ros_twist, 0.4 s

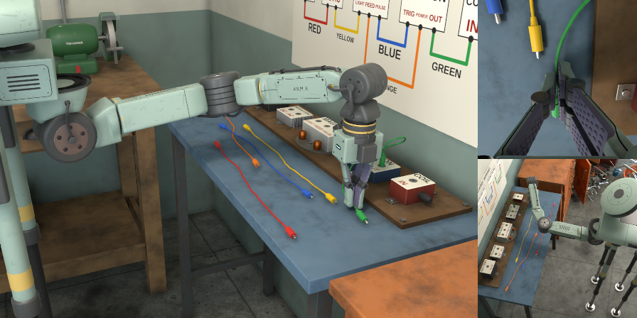R 770 -257 27, 0 0 -100, 100 -3 0, 2. Base. Camera 235 -1085 542, 30 86 -41, 94 -33 -1

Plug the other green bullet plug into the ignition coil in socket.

twist: {linear: {x: -0.005, y: -0.004, z: -0.010}, angular: {x: -0.01, y: 0.01, z: -0.08}}
gripper: {position: 0.023}
cmd_vel: {linear: {x: 0.000, y: 0.000}, angular: {z: 0.000}}
